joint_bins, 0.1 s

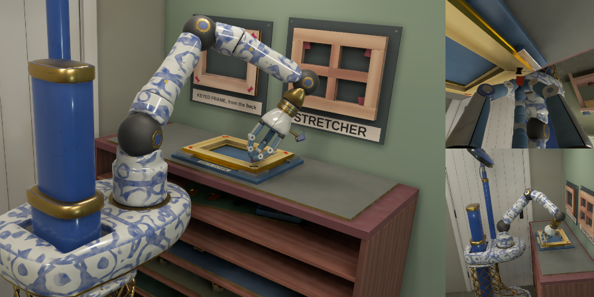R joints -11 40 -57 97 28 95 104, 371 -141 78, -42 34 -84, -87 -41 27, 2, tips 0 -11 146, 9 6 146, -5 3 145. Torso joints 504. Base. Camera -775 -881 519, 77 57 -30, 61 -79 6

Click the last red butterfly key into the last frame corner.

133 132 131 125 130 133 128 0 128 128 128 128 128 128 128 128 128 128 128 128 128
